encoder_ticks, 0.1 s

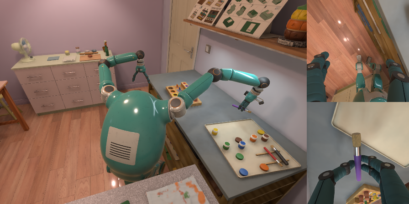R joints 144 61 112 63 60 93 -59, 392 -659 115, 11 21 -97, -89 46 0, 10, tips 0 -14 145, 12 13 147, -12 14 146. L joints 126 68 -71 102 -71 100 -25, 495 164 149, 0 0 -100, 0 -100 0, 126, tips 0 75 145, 12 -74 147, -12 -74 147. Torso joints 361. Base. Camera -690 -331 796, 79 25 -56, 31 -95 1
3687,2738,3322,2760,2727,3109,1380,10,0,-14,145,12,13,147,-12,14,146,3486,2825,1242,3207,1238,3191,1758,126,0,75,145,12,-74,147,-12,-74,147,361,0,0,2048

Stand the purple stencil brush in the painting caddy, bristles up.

3687,2738,3322,2760,2727,3109,1380,0,0,-7,142,12,7,144,-12,8,144,3486,2824,1241,3205,1238,3191,1757,126,0,75,145,12,-74,147,-12,-74,147,361,6,5,2127
